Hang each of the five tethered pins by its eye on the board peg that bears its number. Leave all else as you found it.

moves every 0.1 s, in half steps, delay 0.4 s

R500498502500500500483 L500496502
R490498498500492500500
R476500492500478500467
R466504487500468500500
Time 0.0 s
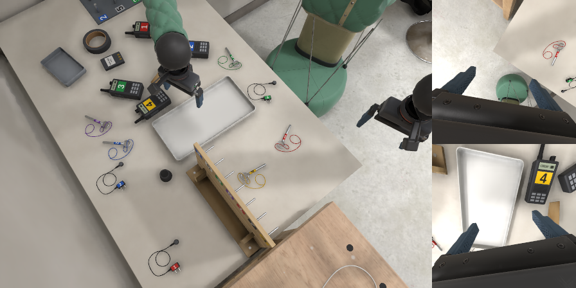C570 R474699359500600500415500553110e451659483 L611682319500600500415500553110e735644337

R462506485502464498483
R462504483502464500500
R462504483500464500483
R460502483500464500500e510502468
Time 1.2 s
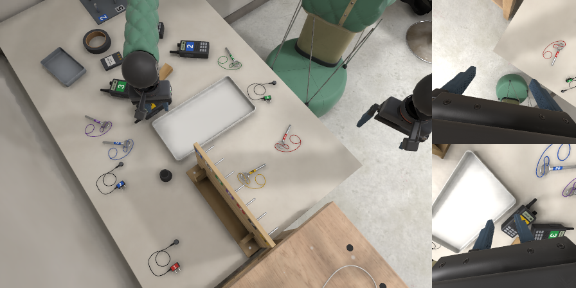C570 R452703348500600503401500485042e454662473 L611682318500600500415500553110e735644337

R460502485500466502500
R460504485502464502500
R462506483502464502500 L500498504
R462504483500464502500
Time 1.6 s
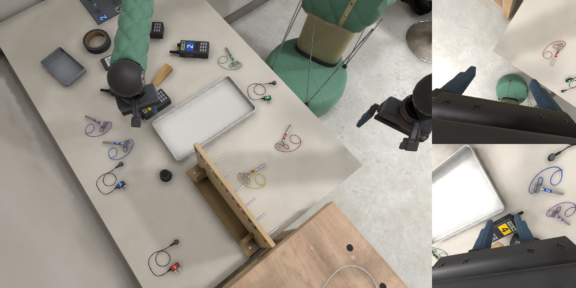C570 R443705345498600504409500458042e456661469 L611682318500600500415500553110e735645337

R462504485500464502500
R462506485500464502500
R462508485500464502500e523506454
R464510485500466502500e525504454
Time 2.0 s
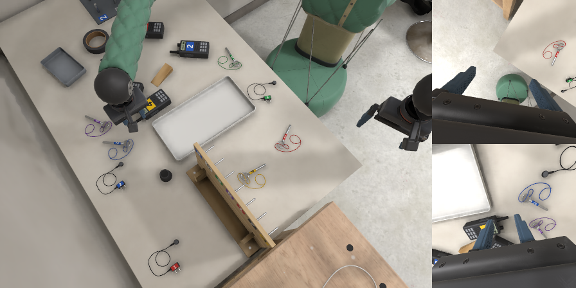C570 R435706341497600504422500438042e458662465 L611682319500600500415500553110e735645337

R464510485500464502500
R464514487500464502500
R468514486500464502500
R470518490500464502500
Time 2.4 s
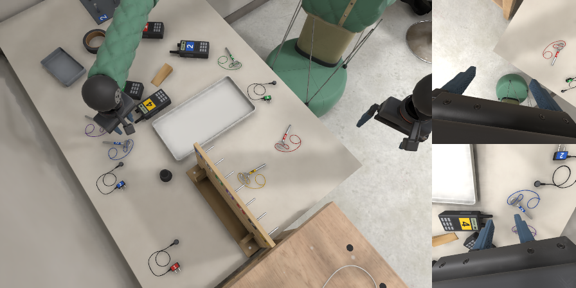C570 R427708337495600504442500418042e461662459 L611682319500600500415500553110e735645337

R474522490500464502500
R480526494500466502500
R488530498500470502500
R494524500498480502500
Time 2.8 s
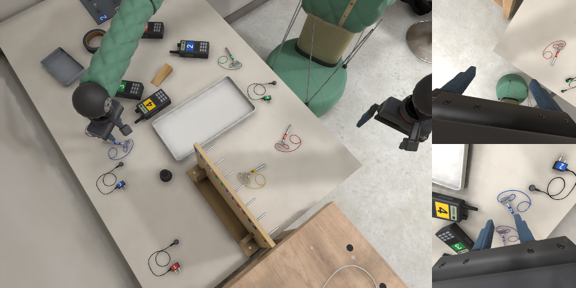C570 R419712333493600503467500406042e464664453 L611682319500600500415500553110e735645337

R498510502
hold
R502496504500500500500
R502498502500500500497
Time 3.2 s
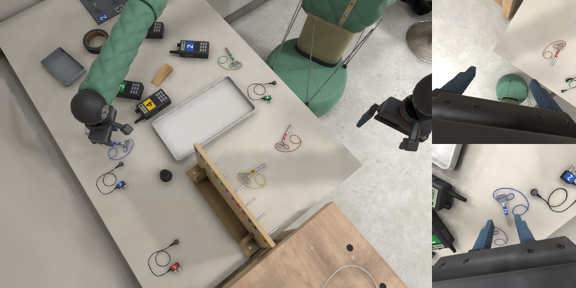C570 R415719331492600501492500400042e466668451 L611682319500600500415500553110e735645337

R502500502
R500504502500500500495
R500508502
R500508502500500500497
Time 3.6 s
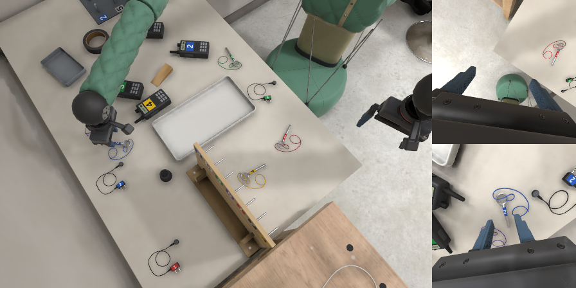C570 R415719331491600500492500400042e465668451 L611682319500600500415500553110e735645337

R500506502
R500506502500500500497
R500508502
R498508502e520508474
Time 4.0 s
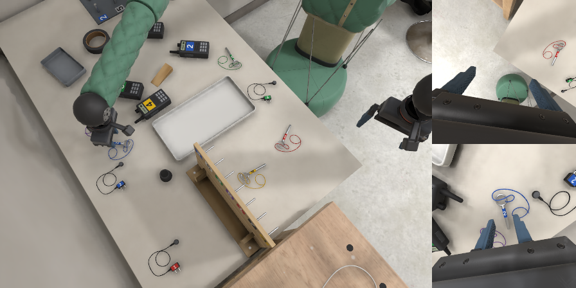C570 R415721331491600501492500400034e466669450 L611682319500600500415500553110e735645337

R498508502
R500506502500500500496
R502506502
R500508502
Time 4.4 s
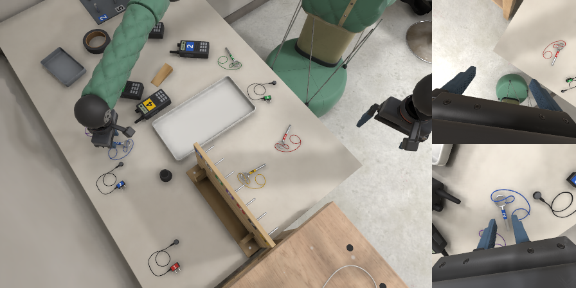C570 R415723331492600501492500400031e466670450 L611682319500600500415500553110e735645337

R500508502
R502508502
R502508504
R500508504
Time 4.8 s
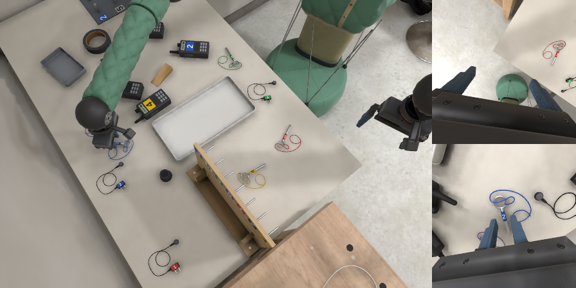C570 R415725331492600501492500400027e466670449 L611682319500600500415500553110e735645337

R500508504
R502508502
R500508502
R502496504
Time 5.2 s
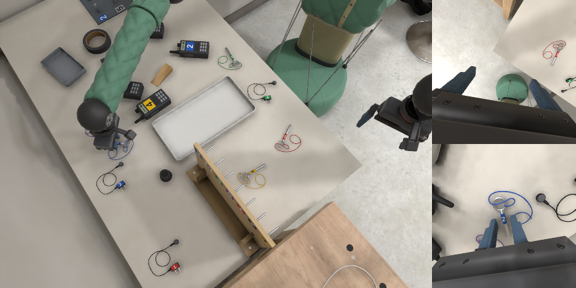C570 R415728331492600501492500400027e466671449 L611682319500600500415500553110e735645337

R502496504
hold
hold
hold
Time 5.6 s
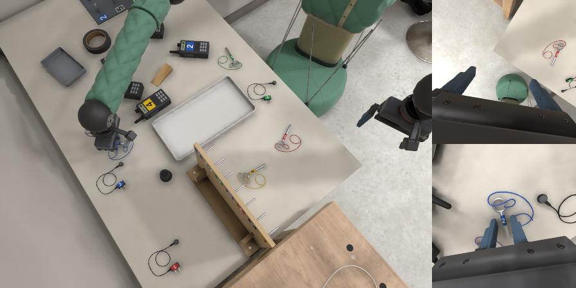C570 R415729331491600501492500400027e466672449 L611682319500600500415500553110e735645337

hold
R500498504500500500473
hold
R500496502
hold
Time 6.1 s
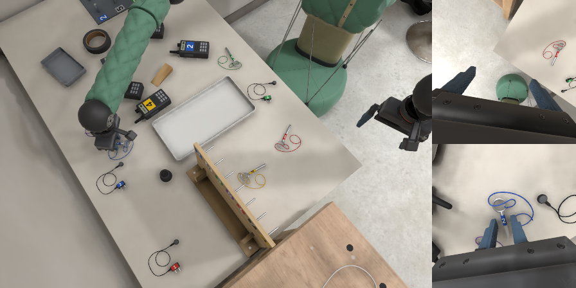C570 R415729331492600501492500400027e466672449 L611682319500600500415500553110e735645337

hold
hold
hold
hold
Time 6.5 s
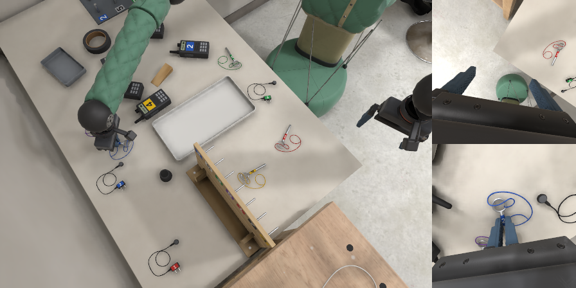C570 R415729331492600501492500400007e466672449 L611682319500600500415500553110e735645337

hold
hold
R502496506
R502494506
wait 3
R504472504498510496500
R506446504498520492500
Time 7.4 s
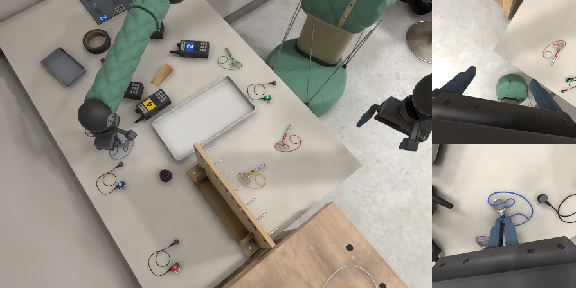C570 R415728331492600501492500400007e466672450 L611682319500600500415500553110e735645337

R512436504498528488500
R522440504496532486500
R528448504496534486500
R534454503494534484500e510490488
R540462503494534484500e504496494
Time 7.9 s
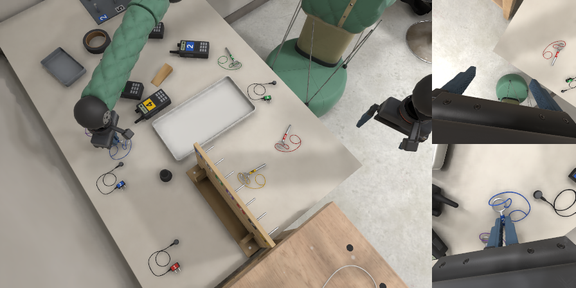C570 R415721331496600501482500402007e467669449 L611682319500600500415500553110e735645337

R544466505492534486500e494504504
R548472503490534486500
R548478503490534486500
R550482501490534488500
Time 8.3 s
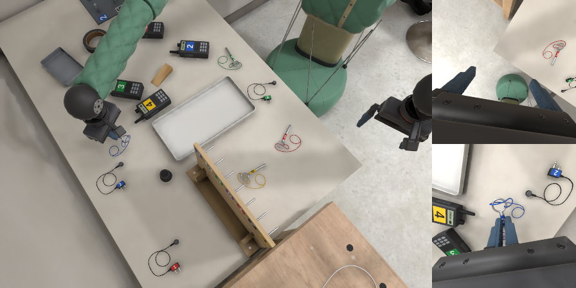C570 R421712331505600498460500408007e466666451 L611682319500600500415500553110e735645337

R556486501490534488500
R558488501488532488500
R556490503488534488500e488516530
R556492501486534490500 Le488502494
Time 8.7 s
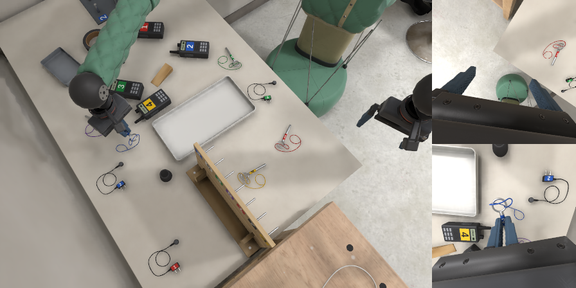C570 R431706331513598489438499422007e461666459 L611682319500600500415500553110e735645337

R558492499486534492500
R560492501486534492500
R560496501486534492500
R556492499484532494500
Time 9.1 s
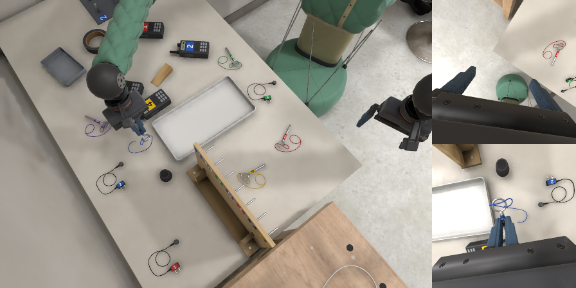C570 R443704331517596477419500441007e456669468 L611682319500600500415500553110e735646337

R556492497484532496500
R554492499484534496500
R556492497484534496500
R554492497486532498500
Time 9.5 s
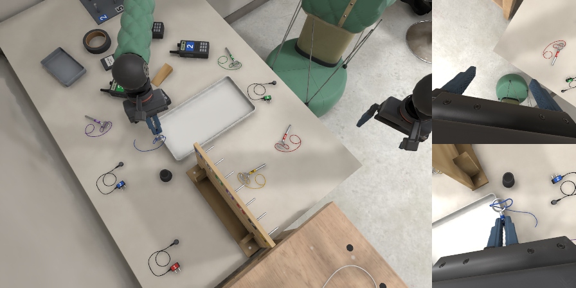C570 R456703330514592463407500464007e453670477 L611682319500600500415500553110e735645337

R554492497486532500500
R554492497484534500500
R554492497484534502500
R554492495484534502500
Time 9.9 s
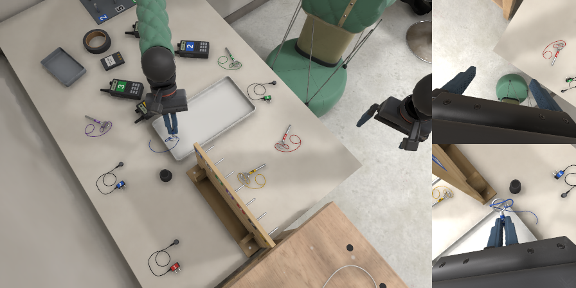C570 R469702329505586449401500490007e451671482 L611682319500600500415500553110e735645337

R552492495484534504500e513496464
R550492495486534504500
R552490495486534506500
R550488495486534508500
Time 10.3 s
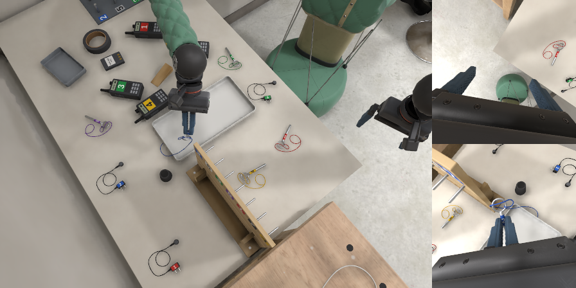C570 R480701328490579440401500515007e451671482 L611682319500600500415500553110e735645337

R550490495486534508500
R546492495486534508500
R544492493488536508500
R540492493488534510500e539494425
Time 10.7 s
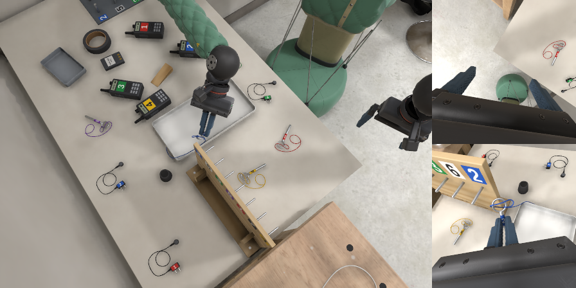C570 R492699326472572436408500540007e453670475 L611682319500600500415500553110e735646337

R532492492490534512500
R516494490490530510500
R500496488492524508500
R494498494496514506500
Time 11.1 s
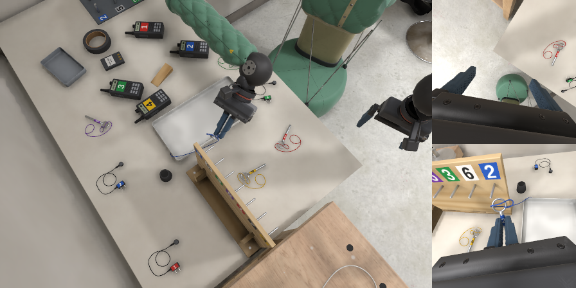C570 R504698324449562441424500565007e461669459 L611682319500600500415500553110e735646337

hold
hold
hold
R500496502
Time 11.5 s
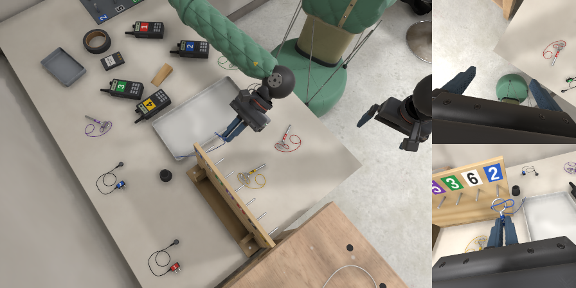C570 R506697322434555448438500579007e466668451 L611682319500600500415500553110e734645337

hold
hold
hold
R498498500
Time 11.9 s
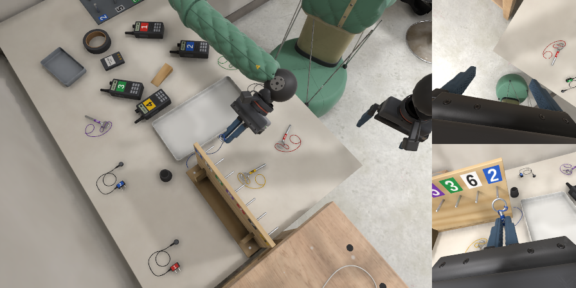C570 R506697321433554449440500580007e466668450 L611682319500600500415500553110e735645337

R486500490496502504500
R474502480494502508500
R468502476490500512500e506506490
R468502478488500516500
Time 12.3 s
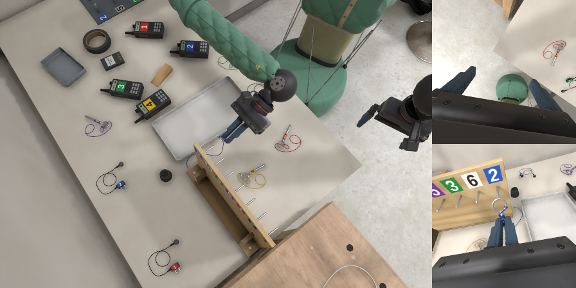C570 R506697321433554449440500580007e466668450 L611682319500600500415500553110e735645337

R470502482488500516500
R474506484488500516500
R478508486492500512500
R484510490496500506519
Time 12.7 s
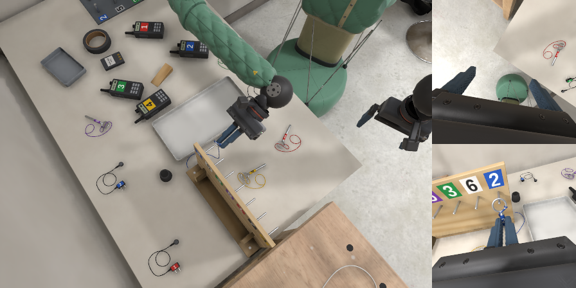C570 R500698316429546447441500580007e467669449 L611682318500600500415500553110e735645337

R492504498
hold
hold
hold
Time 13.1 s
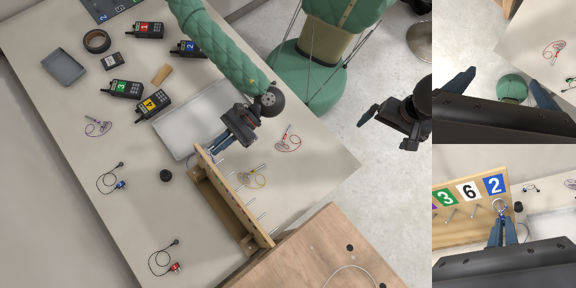C570 R496701312425536445441500581007e467670448 L611682319500600500415500553110e735645337

hold
hold
hold
R498498502
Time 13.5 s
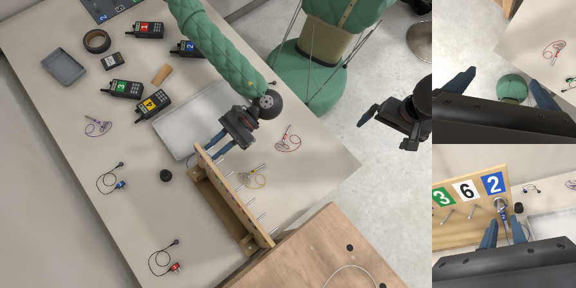C570 R495701312424535444441500581026e467671448 L611682319500600500415500553110e735645337

hold
R498496502
hold
hold
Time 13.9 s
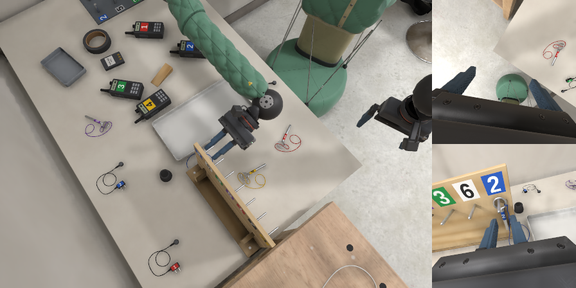C570 R495701312424535444441500580026e467671448 L611682319500600500415500553110e735645337

R518498512506502488504e508500488
R536500523514502478508
R540500521518502474500
R538504513520504472504
R540506505520504470500
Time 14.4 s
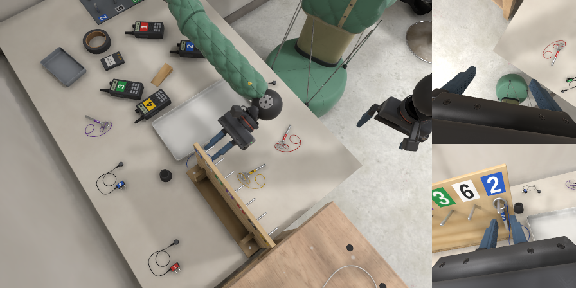C570 R495702312425536445441500581026e467671448 L611682319500600500415500553110e735646337

R540508501520504470504e522508468
R538510497520504470500
R536508493518504470500
R538510489518504470500
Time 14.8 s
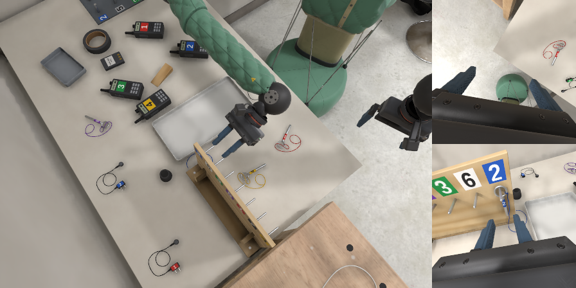C570 R504703315433558453443500582038e469672445 L611682319500600500415500553110e735646337

R536510487518502470500
R536510485518502470500
R534512485518504470500
R534512487518504470500
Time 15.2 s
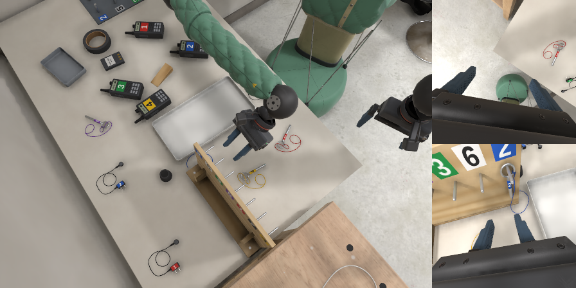C570 R511705314446576464445500583042e473673440 L611682319500600500415500553110e734646337

R532512488518504470500e537522463
R532518488516502470500e537524463
R530520490516502470500e537530465
R526526492516504470500e534536469
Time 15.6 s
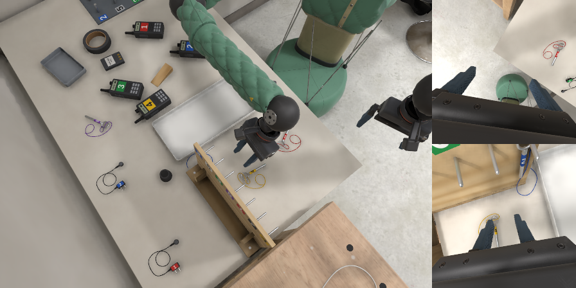C570 R520709309466592479447500585042e481678431 L611682319500600500415500553110e734646337

R522528494516504470500
R516530500514504472500
R510530502512502478500
R506518504506500488500
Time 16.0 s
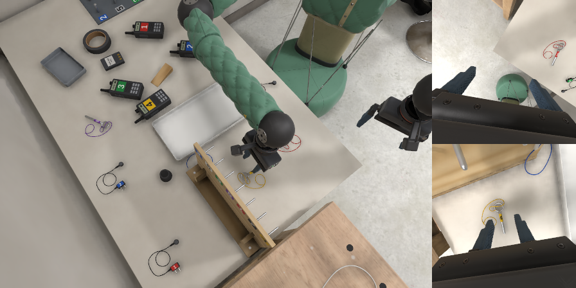C570 R527713306488599493450500586042e487683425 L611682319500600500415500553110e734645337

R502504504502500496500
hold
R500496502
R500498502500500500484
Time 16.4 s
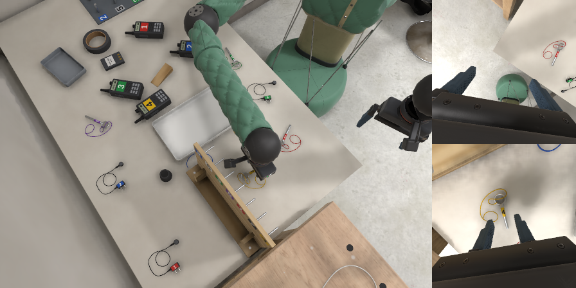C570 R530720306506600503452500587042e489689423 L611682319500600500415500553110e734645337

R500514502
R500530502500502500500
R500532502
R498522502
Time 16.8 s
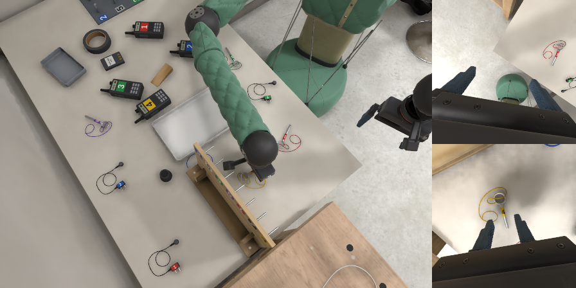C570 R531721306508600504451500587042e490690423 L611682319500600500415500553110e735645337

R500512504
R500502504
hold
R500496502500500500474
